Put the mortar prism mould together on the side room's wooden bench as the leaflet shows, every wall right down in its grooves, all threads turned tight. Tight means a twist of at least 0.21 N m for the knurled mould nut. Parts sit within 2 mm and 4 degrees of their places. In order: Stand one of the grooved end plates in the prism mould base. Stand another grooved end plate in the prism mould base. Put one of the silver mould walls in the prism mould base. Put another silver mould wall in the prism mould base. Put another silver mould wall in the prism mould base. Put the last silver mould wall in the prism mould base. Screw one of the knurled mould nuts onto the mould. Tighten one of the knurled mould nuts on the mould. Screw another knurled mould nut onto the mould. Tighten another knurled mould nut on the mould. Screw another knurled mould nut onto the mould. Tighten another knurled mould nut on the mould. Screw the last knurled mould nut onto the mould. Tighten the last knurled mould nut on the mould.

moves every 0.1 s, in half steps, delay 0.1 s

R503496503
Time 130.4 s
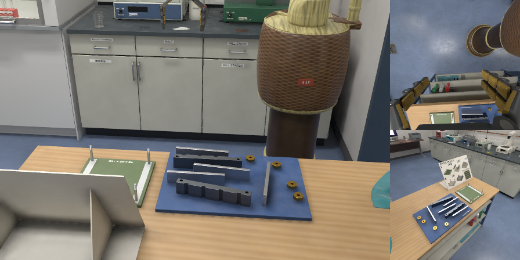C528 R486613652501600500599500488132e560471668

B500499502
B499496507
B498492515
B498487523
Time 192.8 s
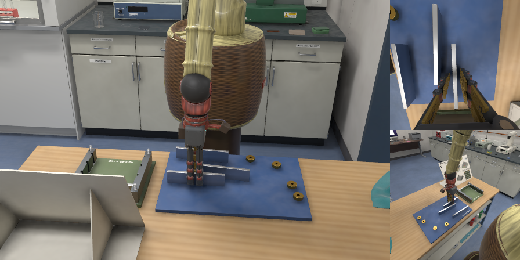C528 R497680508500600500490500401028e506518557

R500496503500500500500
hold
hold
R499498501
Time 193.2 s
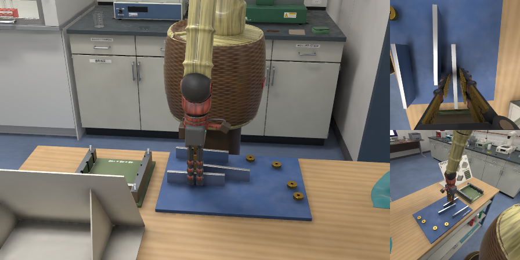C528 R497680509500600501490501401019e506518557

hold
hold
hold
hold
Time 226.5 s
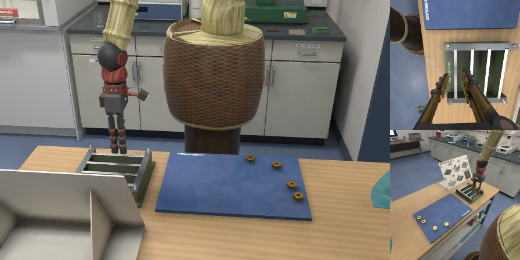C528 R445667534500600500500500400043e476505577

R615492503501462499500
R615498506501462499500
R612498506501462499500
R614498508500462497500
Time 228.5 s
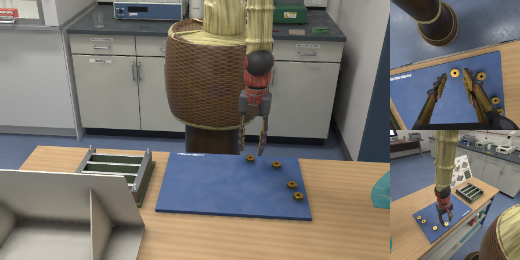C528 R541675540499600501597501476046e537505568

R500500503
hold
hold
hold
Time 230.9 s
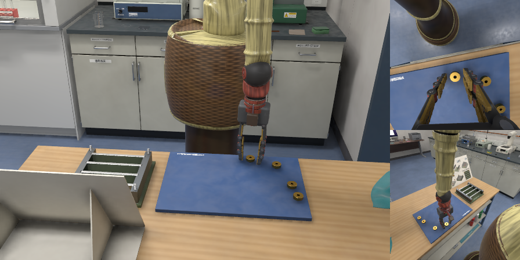C528 R541682540500600500597500477046e537511564

hold
R499496501
R499496501500500500460
hold
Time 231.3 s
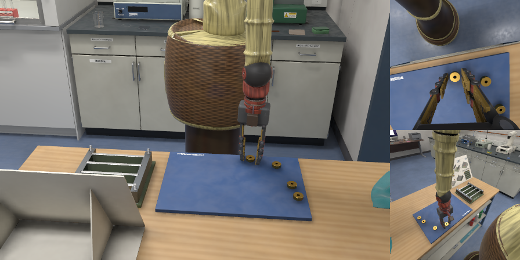C528 R541682540500600500597500477029e537511564

hold
hold
hold
hold
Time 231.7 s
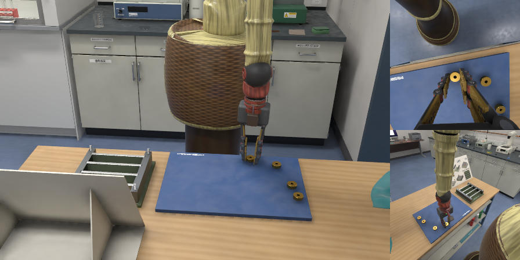C528 R541682540500600501597501477026e537511564

hold
R499482504
R497464503
R493436502500496500500
R483418504500490500500
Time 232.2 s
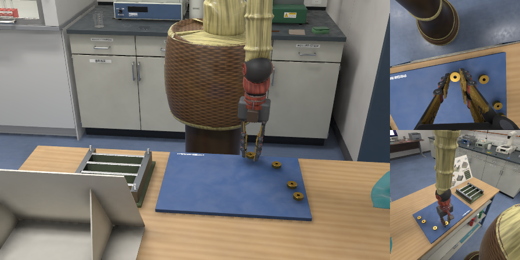C528 R540673539500600500598500479026e536505567

R456414501500480500500
R426428501501470499500
R402458498503464500500
R389484498501462501500
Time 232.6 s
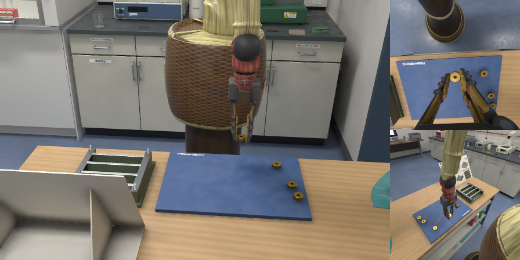C528 R527661539501600500600499497026e525494575

R385498497500460503500
R385498497500460503500
R385496499500462503500
R384496501500462503500
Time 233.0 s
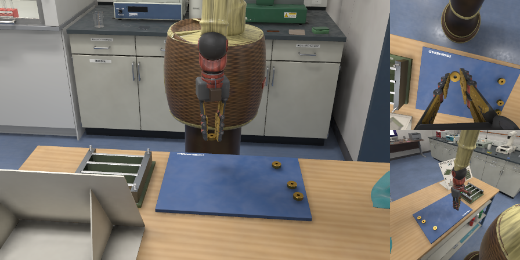C528 R504661538501600501597499525026e510494575

R384498501499462501500
R385498499499462501500
R388498499500462503500
R394500499500460503500
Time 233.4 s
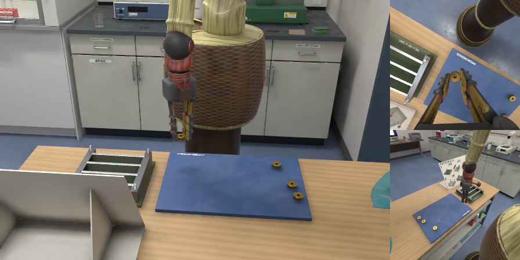C528 R480661537501600500586499551026e495496577

R409504499500460503500
R425506500500462503500
R441510501500462503500
R457514500499464501500
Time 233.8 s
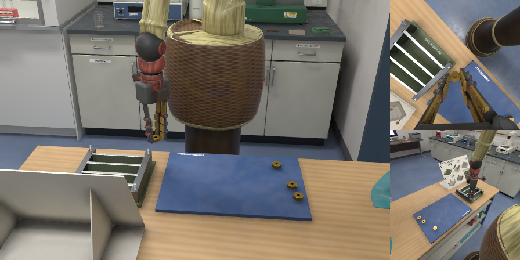C528 R464663536501600501569499573026e485500577

R476516503499474501500
R490512502499486501500
Re493508483
R501500501
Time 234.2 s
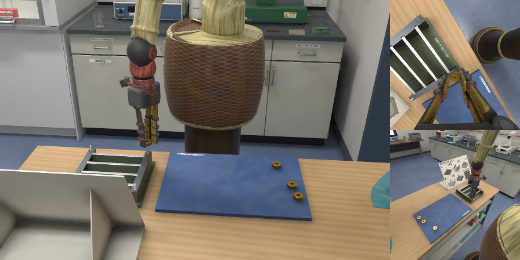C528 R460666536501600500559500581026e483502576

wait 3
R501496501
hold
R504496501
hold
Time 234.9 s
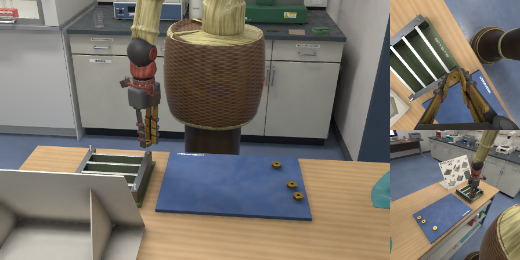C528 R460666536501600500559500581026e483502576

hold
R501496501
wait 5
R501502501
R501506501
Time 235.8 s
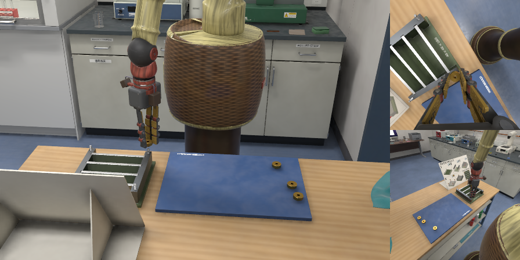C528 R461666536501600500559500581026e483502576

R501508501501498501500
R501506501
R501506501500500500500
R501504501
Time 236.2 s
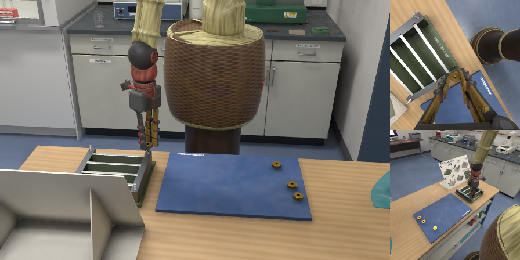C528 R461668536500600501558499581026e482504574

R500504503
R500504503
R501504501
R501500501
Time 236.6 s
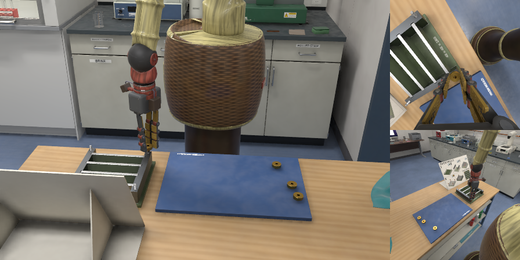C528 R460670536500600501558499581026e482505574

hold
hold
R501500501
R501504501
R501506501
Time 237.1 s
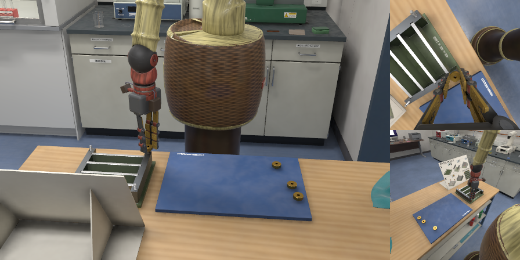C528 R460671536500600501558499581026e482506574

R501506501500508500500
R500502503500544500500
R500500503500582500500
R500500503500604500500
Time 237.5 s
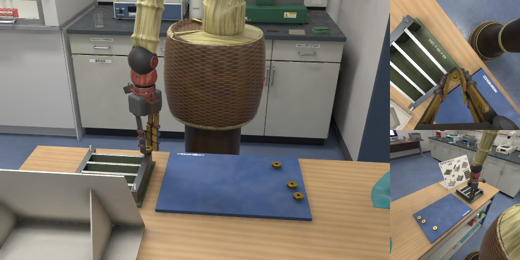C528 R461671536501600501580499560026e481507573

R500500503500608500500
R500500503500610500500
R500500503500610500500
R502500504500610500500
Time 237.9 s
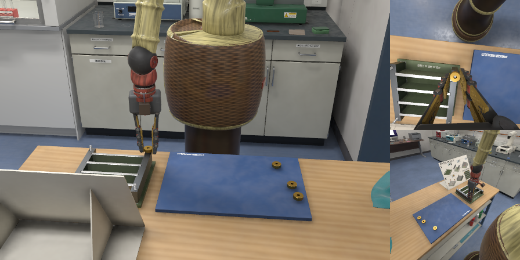C528 R460671536501600500599500486026e481507573

R502500504500608500500
R502500504500608500500
R502500504500610500500
R502500504500610500500
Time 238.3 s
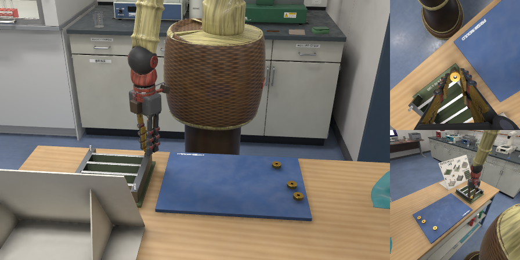C528 R460671536500600500560500420026e481507573

R502500504500610500500
R503500503500608500500
R504500504500608500500
R504500504500610500500
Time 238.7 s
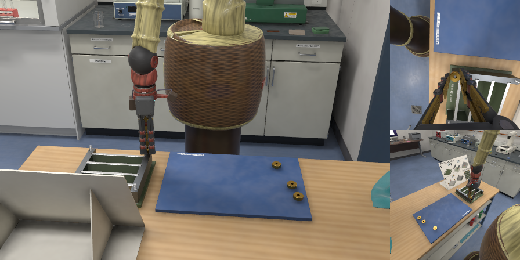C528 R460671536500600500487500401026e481507574

R503500503501610499500
R503500503501610499500
R504500501500610500500
R504500501500608500500
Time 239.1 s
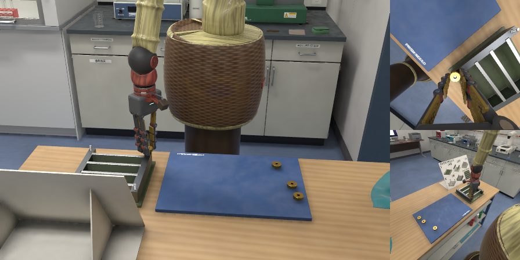C528 R460672536500600500420500440026e481507574

R504500501500608500500
R504500501500610500500
R504500501500604500512
R503500500500570500500
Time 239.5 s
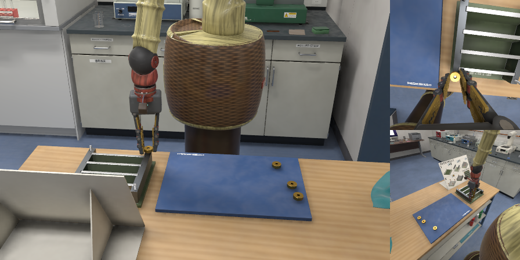C528 R461672536500600500402500519026e482507573

R503498500500534500500
hold
hold
R502496504
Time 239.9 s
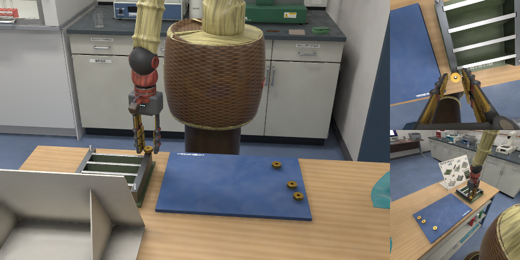C528 R461672536500600501404500527038e482507573

hold
hold
hold
R501496501500454500500
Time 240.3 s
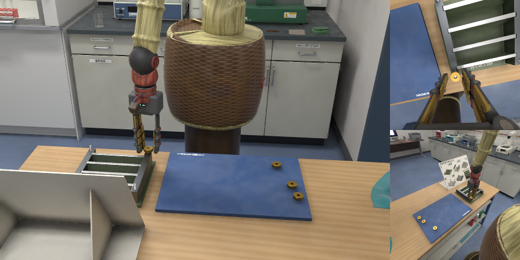C528 R461672536500600501403500524038e482507573

R501496501500410500500
R501496501500388500500
R500496503500388500500
R500496503500388500500
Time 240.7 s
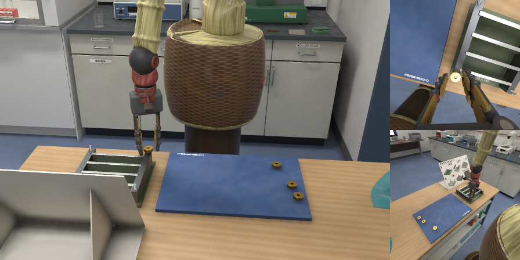C528 R461671536500600501415500447038e482507574

R500496503500388500500
R501498501500386500500
R501498501500386500500
R501498501500388500500
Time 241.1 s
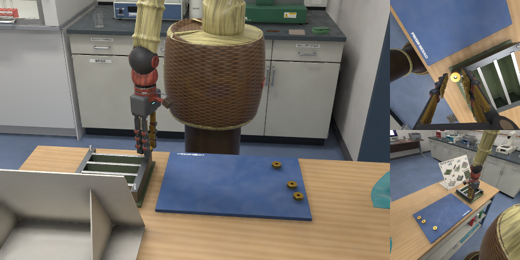C528 R461672536500600501471501404038e482507574

R500496503500388500500
R500496503500386500500
R500496503500386500500
R500496500500388500500
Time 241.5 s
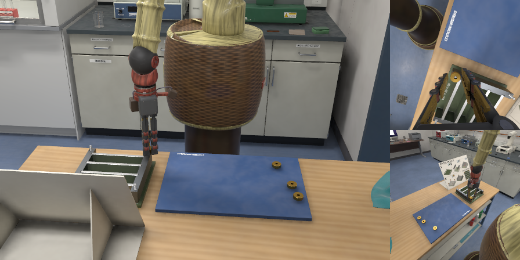C528 R461671536500600500551500414038e482507574

R500496500500388500500
R500498500500388500500
R501498501500388500500
R501498501500388500500
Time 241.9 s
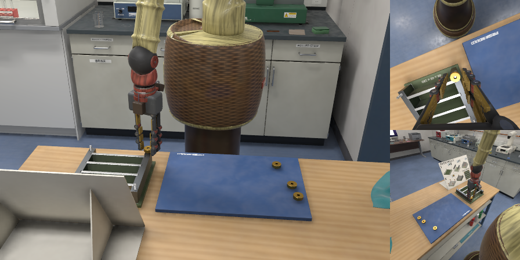C528 R460672536500600501598500478038e482507574

R501496501500386500500
R501496501500386500500
R501496501500388500500
R501498501500388500500
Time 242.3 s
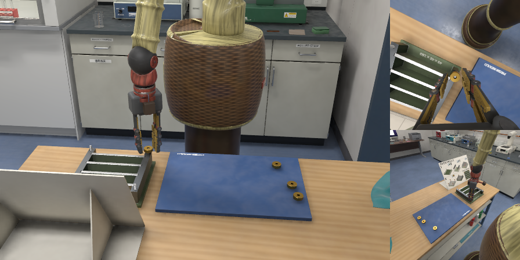C528 R460671536500600501582499557038e482507574

R501498501500386500500
R501498501500386500500
R501496501500388500500
R504496501499388499500
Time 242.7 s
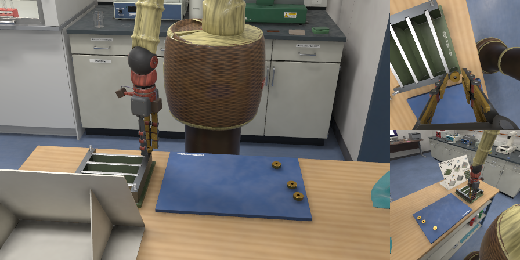C528 R460671536500600501514499599038e482507574

R504496501499388499500
R503498503499388501500
R501498501499394501462
R501498501500428500500
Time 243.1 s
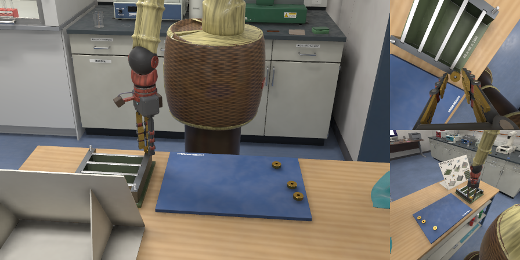C528 R461672536500600501439500579038e482507574

R501496501500466500500
hold
R501496501500506500500
R501498501500546500500
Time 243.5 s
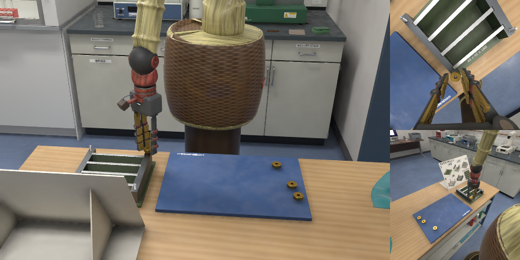C528 R461671536500600501429500570029e482507574

R500498503500586500500
R501498501500608500500
R501498501500614500500
R501498501500614500500
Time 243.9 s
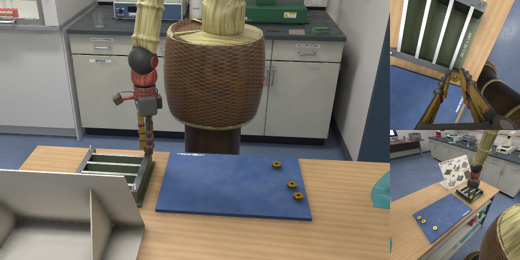C528 R461672536500600501502499600026e482507574

R500498503500614500500
R500498503500612500500
R500498503500612500500
R500498503500612500500
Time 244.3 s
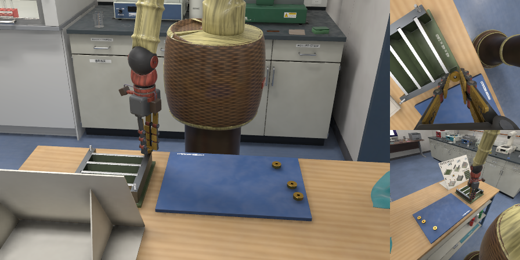C528 R460672536500600500567499574026e482507574

R500498503500614500500
R502498504500614500500
R502498504500614500500
R502498504500612500500
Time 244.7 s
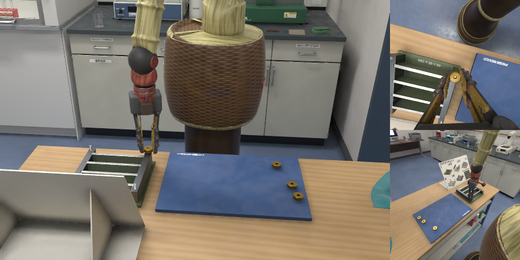C528 R460672536500600500600500501026e482507574

R502498504500612500500
R502498504500612500500
R502498504500614500500
R503498503501614499500
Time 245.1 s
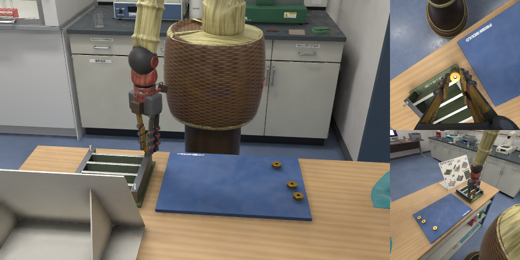C528 R460672536500600500561500421026e482507574

R503498503501614499500
R503498503500612500500
R503498503500612500500
R503498503500614500500
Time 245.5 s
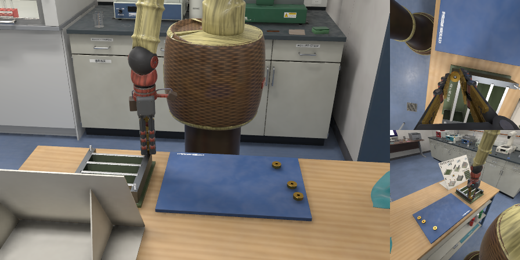C528 R460672536500600500483500401026e482507574

R503498503500614500500
R504498501500612500500
R504498501500612500500
R504498501500614500500
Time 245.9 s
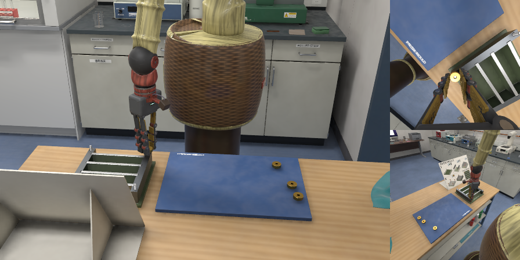C528 R461672536500600500423500437026e482507574

R504498501500614500500
R503498500500612500500
R503498500500606500512
R503498500500572500500
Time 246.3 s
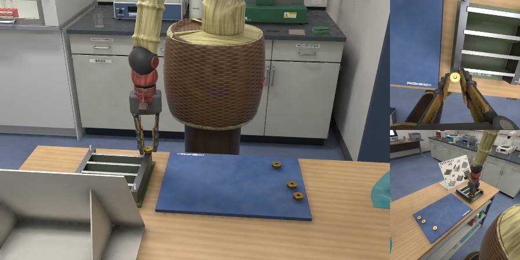C528 R461672536500600500402500519026e482507574

R501498501500534500500
hold
R501498501500502500500
hold
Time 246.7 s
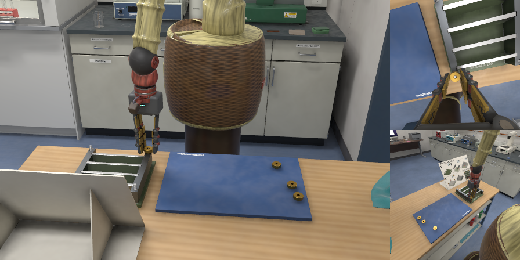C528 R461672536500600501404500527036e482507574

hold
hold
R501496501
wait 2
R501496501500454500500
R501496501500408500500
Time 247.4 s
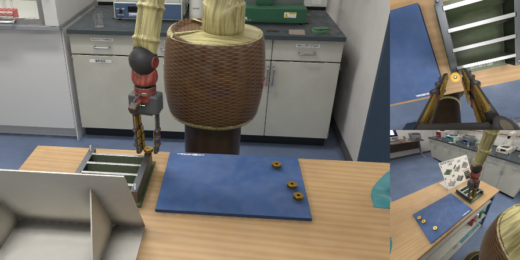C528 R461672536500600501401500516038e482507574

R501496501500388500500
R502498504500388500500
R502498504500388500500
R500496503500388500500
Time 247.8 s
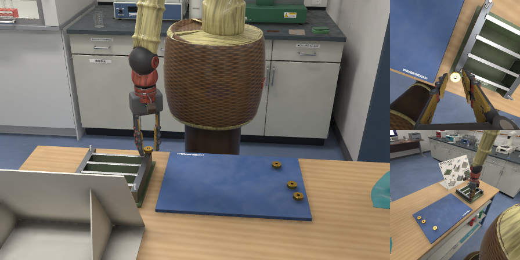C528 R461672536500600501415500447038e482507574

R501496501500386500500
R501498501500386500500
R500498503500388500500
R500496503500388500500
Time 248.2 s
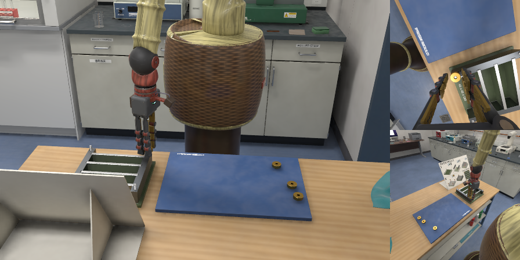C528 R461672536500600501481501402038e482507574

R500496503500388500500
R501498501500386500500
R500498500500386500500
R500498500500388500500
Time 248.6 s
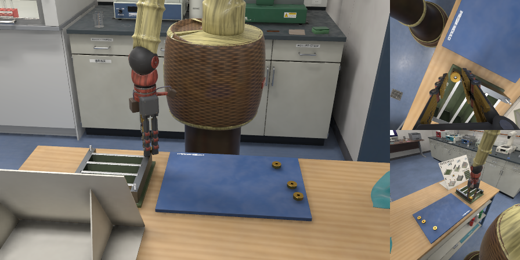C528 R461672536500600500567500426038e482507574

R499496501500388500500
R500496503500388500500
R501496501500388500500
R501498501500386500500
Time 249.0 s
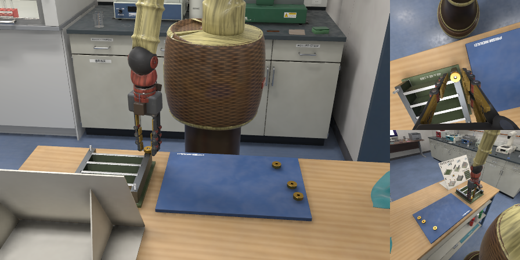C528 R460672536500600501600500498038e482507574

R501498501500386500500
R501496501500388500500
R503496500500388500500
R503496500500388500500
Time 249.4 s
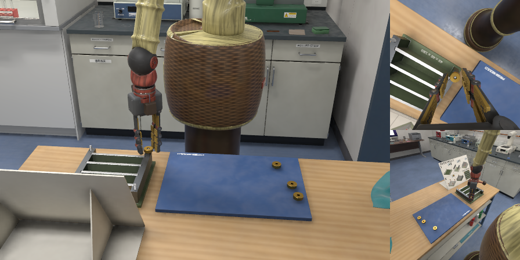C528 R460672536501600501576499565038e482507574

R501498501500386500500
R501498501497386500500
R503498503499388499500
R503496503500388500500
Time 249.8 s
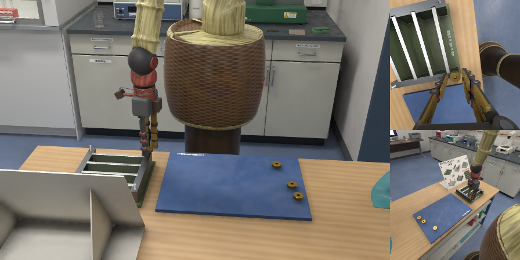C528 R460672536501600500504500600038e482508574

R501496501499388501500
R503496503499394501462
R503498503500428500500
R501498501500466500500
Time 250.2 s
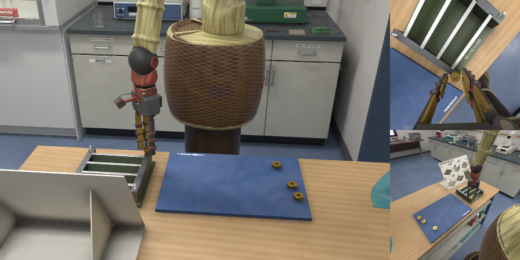C528 R461672536500600500433500574038e482507575

R501498501500490500500
R501496501500506500500
R501496501500546500500
R501496501500588500500
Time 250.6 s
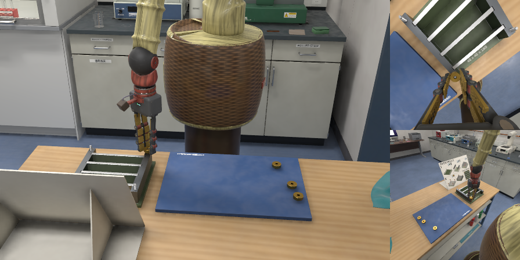C528 R461672536500600501431500573026e482508574

R501496501500608500500
R501496501500612500500
R501496501500614500500
R501496501500614500500
